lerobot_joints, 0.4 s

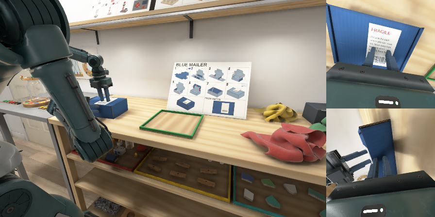R joints 10 11 -65 109 -49 -75 160, 419 1 57, 93 0 -38, -38 1 -93, 14. L joints 93 9 -112 80 91 -67 70, 502 5 87, 11 0 -99, -1 -100 0, 30. Torso joints 435. Base. Camera -182 -588 321, 89 32 -34, 33 -94 -3
{"right_j1.pos": 9.6, "right_j2.pos": 11.4, "right_j3.pos": -64.8, "right_j4.pos": 109.3, "right_j5.pos": -48.6, "right_j6.pos": -74.8, "right_j7.pos": 159.9, "right_grip.pos": 12, "left_j1.pos": 92.6, "left_j2.pos": 9.2, "left_j3.pos": -111.8, "left_j4.pos": 79.5, "left_j5.pos": 90.6, "left_j6.pos": -67.3, "left_j7.pos": 70.2, "left_grip.pos": 28, "t1.pos": 434.7, "forward.pos": 0.0, "left.pos": 0.0, "turn_left.pos": 0.0}

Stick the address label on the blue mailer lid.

{"right_j1.pos": 10.0, "right_j2.pos": 11.2, "right_j3.pos": -64.5, "right_j4.pos": 108.9, "right_j5.pos": -48.3, "right_j6.pos": -74.6, "right_j7.pos": 159.9, "right_grip.pos": 13, "left_j1.pos": 93.1, "left_j2.pos": 10.7, "left_j3.pos": -113.0, "left_j4.pos": 87.2, "left_j5.pos": 89.3, "left_j6.pos": -66.6, "left_j7.pos": 76.3, "left_grip.pos": 27, "t1.pos": 434.7, "forward.pos": 0.0, "left.pos": -0.2, "turn_left.pos": 0.0}
